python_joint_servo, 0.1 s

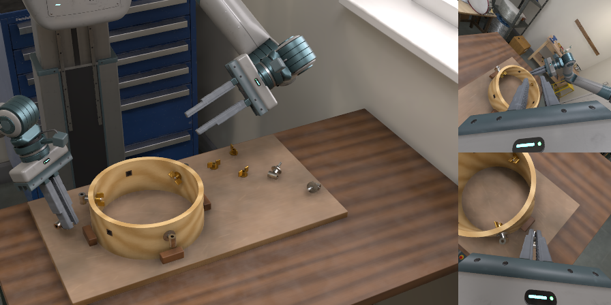R joints 37 35 -40 110 -131 90 11, 623 -184 73, 30 24 -92, 59 -81 -2, 7. L joints 39 26 -14 95 95 -86 8, 642 107 272, 7 -92 -39, -53 -36 76, 32. Torso joints 824. Camera 1919 -360 1152, -75 32 -58, 39 92 1
right.servo_j([0.644, 0.604, -0.690, 1.915, -2.283, 1.573, 0.197])
right.gripper.move(0.007)
left.servo_j([0.687, 0.451, -0.253, 1.660, 1.656, -1.507, 0.135])
left.gripper.move(0.032)
torso.move(0.824)

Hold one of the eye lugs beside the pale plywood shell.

right.servo_j([0.628, 0.581, -0.580, 2.047, -2.321, 1.642, 0.510])
right.gripper.move(0.000)
left.servo_j([0.659, 0.440, -0.289, 1.712, 1.604, -1.495, 0.033])
